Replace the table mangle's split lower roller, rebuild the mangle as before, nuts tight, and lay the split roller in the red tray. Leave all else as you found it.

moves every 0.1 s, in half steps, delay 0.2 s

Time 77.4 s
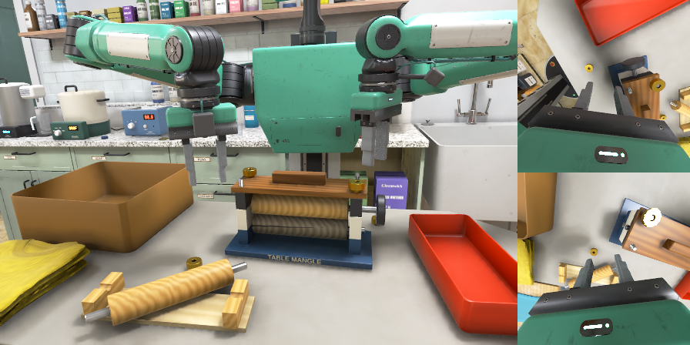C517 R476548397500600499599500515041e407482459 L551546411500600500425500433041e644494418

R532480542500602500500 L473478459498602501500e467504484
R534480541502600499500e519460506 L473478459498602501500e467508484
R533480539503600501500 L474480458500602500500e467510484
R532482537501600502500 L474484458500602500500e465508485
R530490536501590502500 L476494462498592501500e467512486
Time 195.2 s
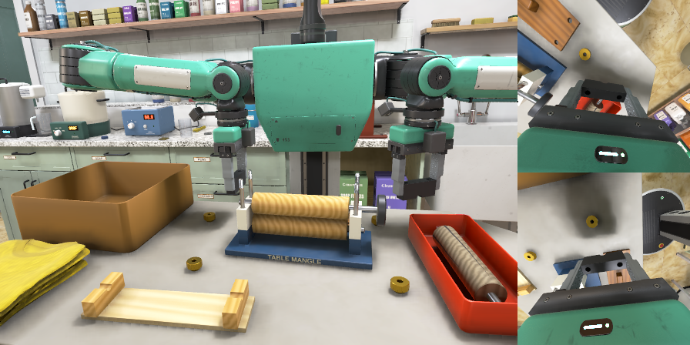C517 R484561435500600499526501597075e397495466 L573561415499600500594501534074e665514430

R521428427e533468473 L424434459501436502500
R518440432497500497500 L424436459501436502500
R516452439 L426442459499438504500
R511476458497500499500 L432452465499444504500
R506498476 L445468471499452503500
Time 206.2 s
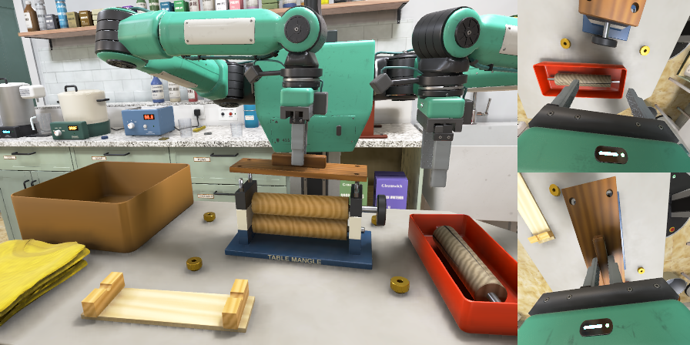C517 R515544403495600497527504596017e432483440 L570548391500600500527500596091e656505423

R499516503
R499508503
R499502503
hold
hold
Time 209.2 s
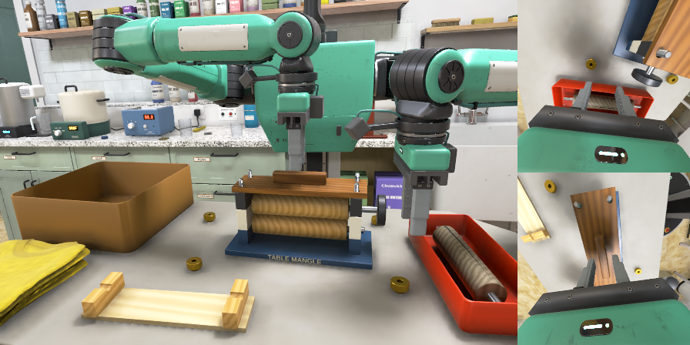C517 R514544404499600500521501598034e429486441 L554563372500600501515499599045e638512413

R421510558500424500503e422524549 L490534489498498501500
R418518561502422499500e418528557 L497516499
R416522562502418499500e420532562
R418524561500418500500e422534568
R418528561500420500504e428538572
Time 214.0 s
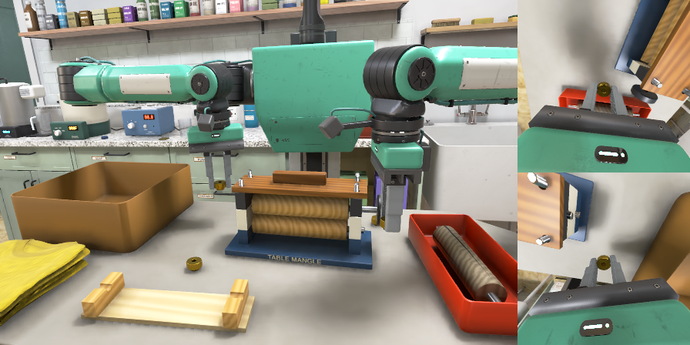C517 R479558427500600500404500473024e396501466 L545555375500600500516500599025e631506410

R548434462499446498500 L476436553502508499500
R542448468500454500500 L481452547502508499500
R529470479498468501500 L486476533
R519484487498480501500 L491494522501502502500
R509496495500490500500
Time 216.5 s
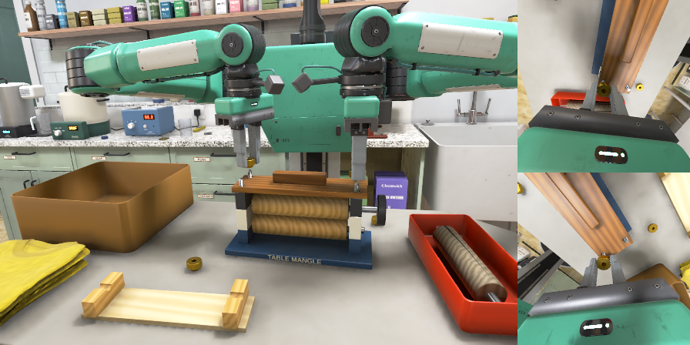C517 R492548416500600500432500427024e408498453 L538546390500600500523500597025e629503410

R501518502500500500500 L501512502
hold
hold
R501512502
R501504502e500496500
R503500501
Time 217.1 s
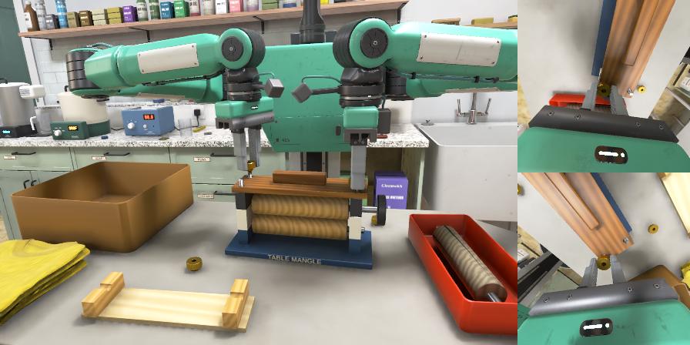C517 R492549416500600499432499427024e407499453 L538549390500600500523500597025e629505410

R503498503
R503502503
R501506504
R501512504
R501512504
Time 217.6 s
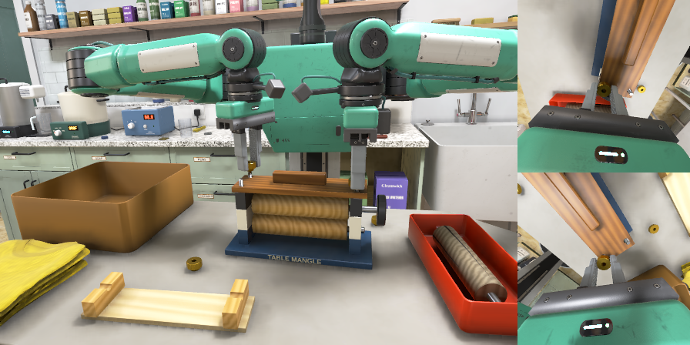C517 R493549416500600500432500427024e408498453 L538549390500600500523500597025e629505410

hold
hold
hold
R501500504500548500500
R501500504500596500500 L501500504500508500500
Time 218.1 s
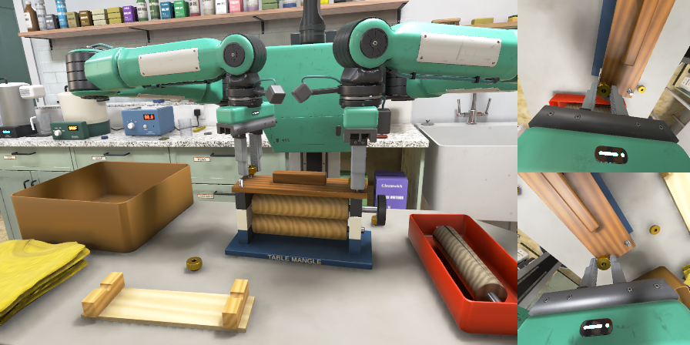C517 R493551416500600499432499427024e408499453 L538549390500600500523500597025e629505410

R503500503500616500500e504490499 L501500504500548500500
R503500503500620500500 L501500502500592500500
R503500503500620500500 L501500502500614500500
R503500503501620502500e504488499 L501500502500620500500
R503500503501620502500 L501500502500620500500
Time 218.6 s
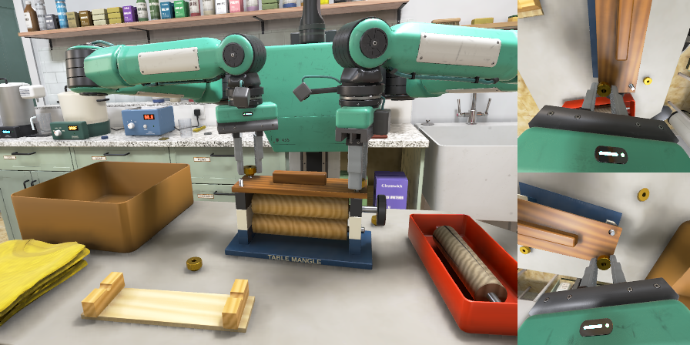C517 R493551416500600499400500493024e408497453 L538549390500600500554500584025e629505410

R503500503501620502500e504480501 L501500502500620500500
R503500501503618501500 L501500504501618502500
R503500501503620501500 L501500504501618502500
R503500501501620502500 L501500504500618500500
R503500501501618502500e504482501 L501500504501618502500
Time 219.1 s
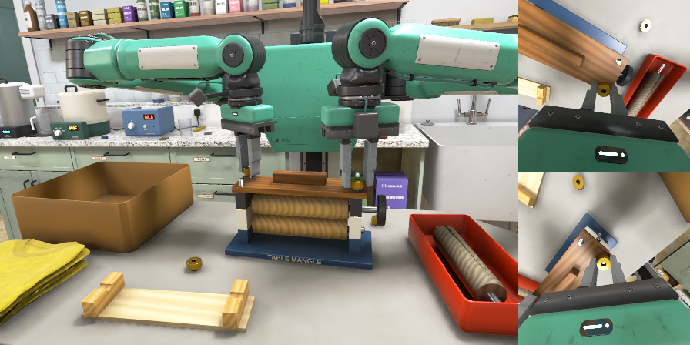C517 R493551416500600499447501585024e408493454 L538549390500600500600500492025e628507410

R503500501501620502500 L501500504501620502500
R503500501501620502500 L501500504500618500500
R503500501503620501500 L501500504500620500500e497504499
R503500501503620501500 L501500504503620501500
R503500501501618502500e506482500 L501500504502618499500
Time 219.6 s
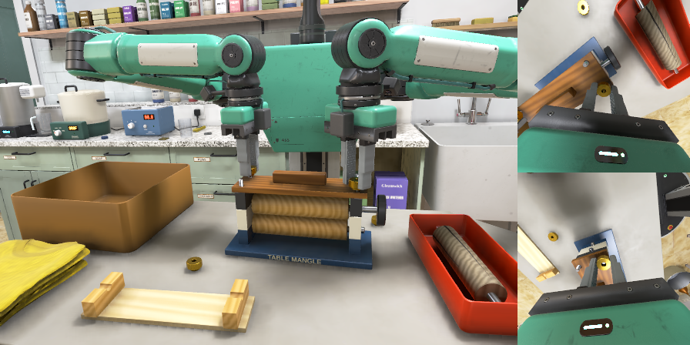C517 R492551416500600499550501587024e408489455 L538549390500600499540499408025e628509409

R501500502501618502500 L501500504500618500500
R501500502501620502500 L501500504503620501500
R501500502501618502500e509478501 L501500504502618499500
R501500502501620502500 L503500503500620500500
R501500504503620501500 L503500503501620502500
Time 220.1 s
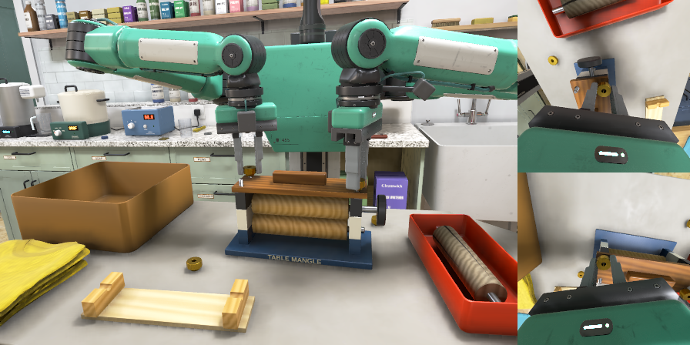C517 R492551416500600499600500497024e409485456 L538550390500600500438500422025e628510409

R501500504503618501500 L503500503502618499500e500498500
R501500504503618501500e510474503 L503500503500618500500
R501500504503616501500 L503500503500616500500
R503500503503610503500 L503500503500618500500
R502500506503570501500 L503500503500618500500
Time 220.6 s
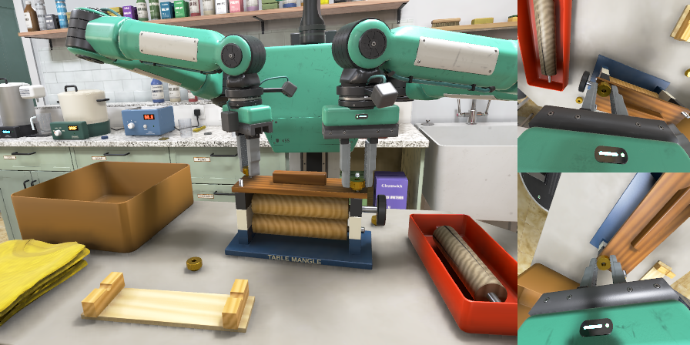C517 R492551416501600499533499406024e411477458 L538550390500600500404500530025e628510409

R502500506503526501500 L503500501500612500500
L501500504500572500500
hold
hold
hold
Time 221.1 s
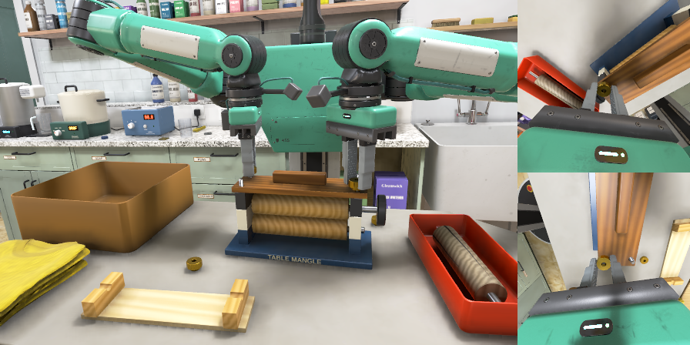C517 R492551416500600499492499400024e412475458 L538550390500600499458500591025e628511409

R501498504500500500500 L501500504502500499500
hold
hold
hold
R501498502500500500500
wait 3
R501498502500500500511
hold
hold
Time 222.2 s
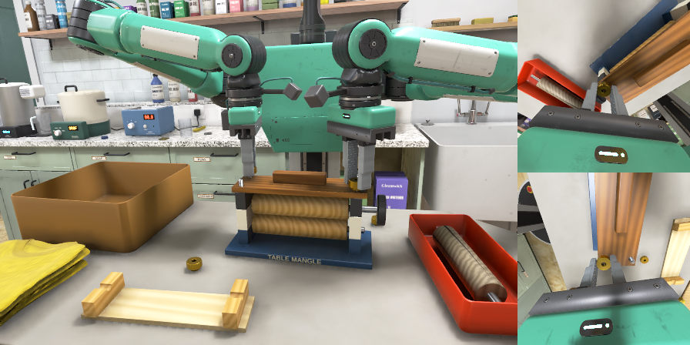C517 R492551416500600499491499400026e412475458 L538550390500600500460500592025e628511409

hold
R501498504500488500500
R501498504500444500500
R501498504500402500500
R501498502500382500500e497526491
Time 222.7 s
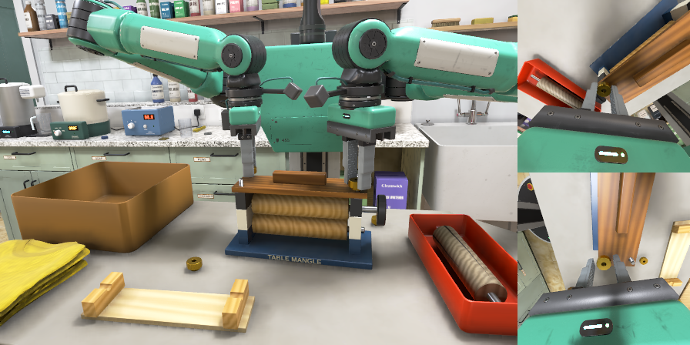C517 R492551416500600499508499400035e411476458 L538550390500600500460500592025e628511409

R501500502500380500500
R503498501499378498500
R501498502499380498500e497526492 L501500504500500500510
R500498500500378500500
R501498502500378500500e496518495 L501500504500488500500
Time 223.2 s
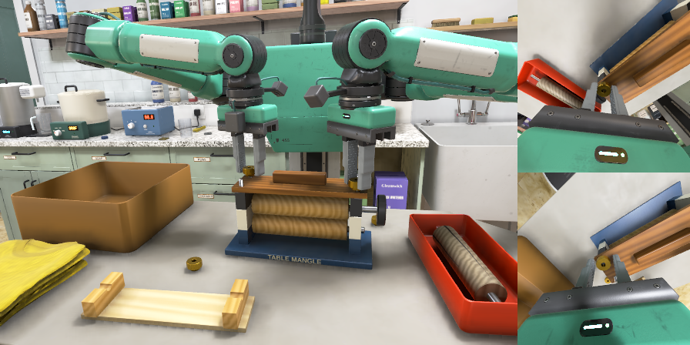C517 R493551416500600500592500460035e410483456 L538550390500600500460500592027e628511409

R501500502499378498500 L501498502500446500500
R501498502499378498500 L500496500500404500500
R501498502499378498500e498520494 L500496500500382500500
R501498502499380498500 L501496502500378500500
R501498502499380498500 L501498504500380500500
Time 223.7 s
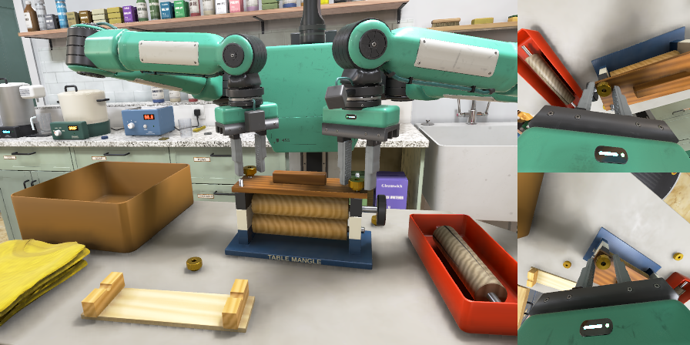C517 R493551416500600500582500557035e409487455 L538550390500600500422500563035e628511409

R501500502500378500500e500520494 L499498503500378500500
R501500502500380500500 L499498503500378500500
R501498502499380498500e501518496 L501498502500380500500
R499498503499378498500 L501498502500378500500
R501498502499380498500e502516495 L501498502500380500500
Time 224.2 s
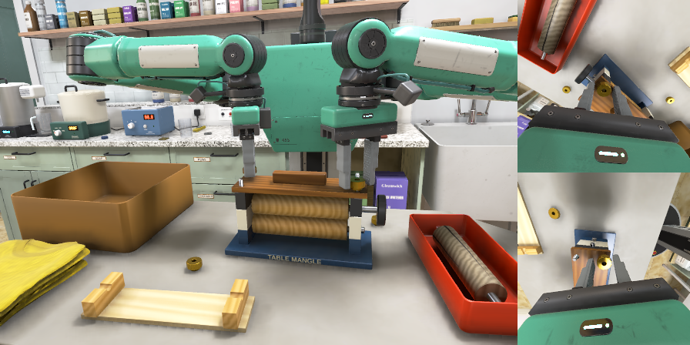C517 R493551416500600500487500599035e408492454 L538550390500600500409500458035e628511409

R501500502500378500500 L501498502500378500500
R501500502500378500500e501514496 L501498502499378498500e500490500
R501498502499380498500 L501498502499380498500
R501498502499380498500 L501498502500380500500
R501498504500378500500e501514496 L501498502500378500500
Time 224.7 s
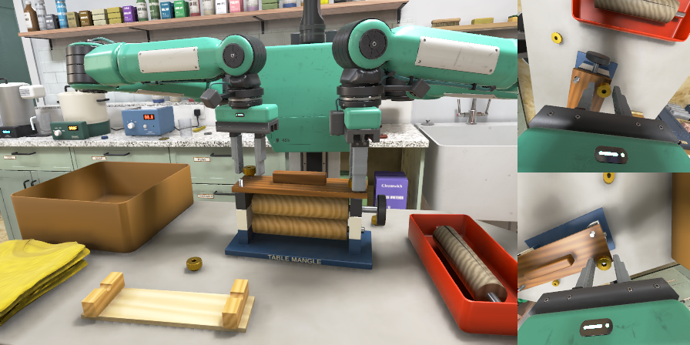C517 R493551416500600500403500523035e408497453 L538549390500600500507500400035e628509409

R501498502500380500500 L501498502499380498500
R501498502500378500500e499508498 L501498502499378498500
R499500503499390498486 L501498502500378500500
R501498502499432498500 L501498502500378500500
R501498502500486500500 L501498504499378498500
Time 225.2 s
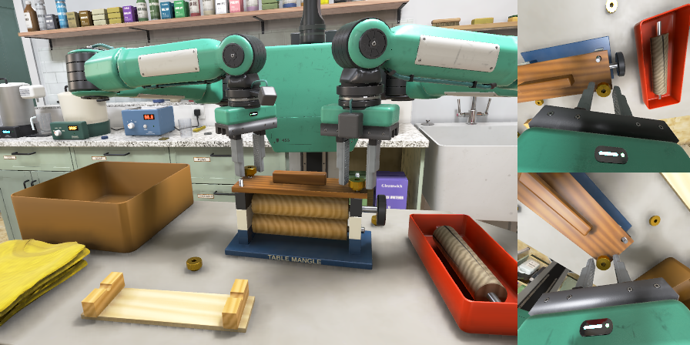C517 R493551416500600500428500431035e408499453 L538550390500600500588500452035e628508410

R500498500501546502500 L501500502499380498500
R501498502501590502500 L501500502499378498500e503490501
R501498502499612503496 L501498502500378500500
R501498502499616503500e499484503 L501496502500378500500
R501498502500614500500 L501498502499380498500
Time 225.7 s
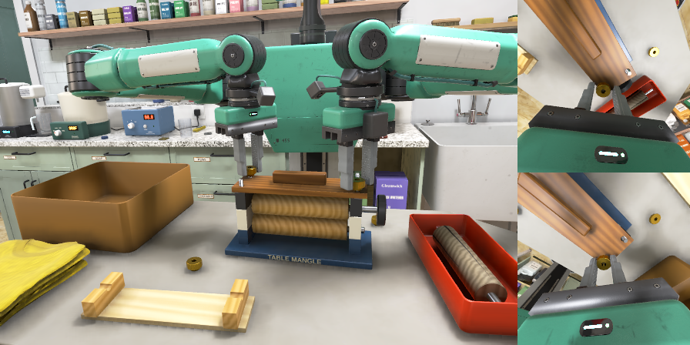C517 R493551416500600500413500450025e408500453 L538550390500600500582500557035e628507410

R501498502500614500500 L501498502499390498487
R501498502501614502500 L501500502500432500500
R501498502501614502500e503482501 L501498504500488500500
R501498502501616502500 L501498504500550500500
R501498502501614502500 L501498504500598500496
